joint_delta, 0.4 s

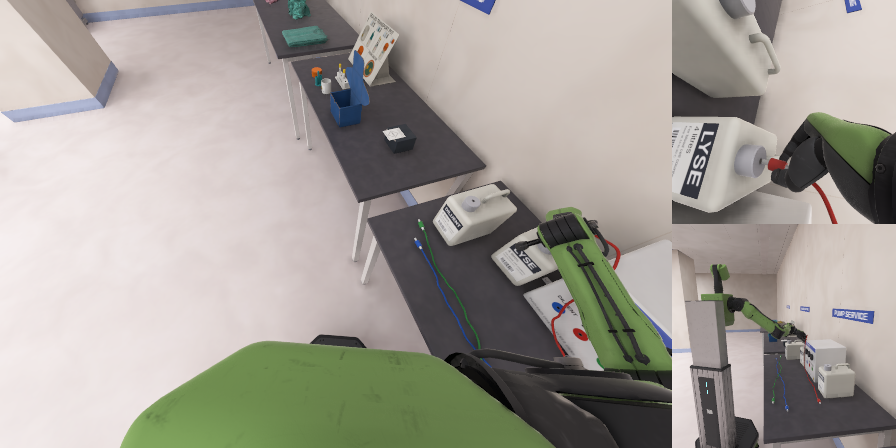R joints 0 54 94 -65 11, 462 -608 239, -13 -73 -67, 98 -21 3, 5, tips 18 33 124, 16 60 125, 7 45 62, -10 44 56. Torso joints 842. Base. Head 4 58. Camera 119 4 783, 53 4 -85, 7 -100 0

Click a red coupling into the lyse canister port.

R503492493506494495t500512496i502487495m500500499r500500500 B500500500
